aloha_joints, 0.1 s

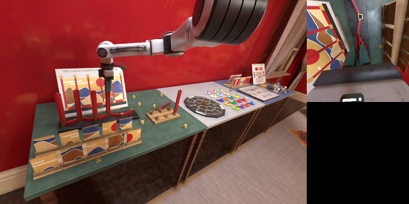R joints 31 74 -101 91 74 -80 -22, 886 94 208, 0 0 -100, -100 7 0, 15. Torso joints 600. Base. Camera 110 303 570, 72 -51 -47, -52 -85 13
[0.535, 1.291, -1.768, 1.592, 1.284, -1.388, -0.389, 0.15, 0.600, 0.000, 0.000, 0.000]

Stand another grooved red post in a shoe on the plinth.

[0.533, 1.284, -1.773, 1.584, 1.277, -1.382, -0.391, 0.00, 0.600, 0.000, 0.000, 0.000]
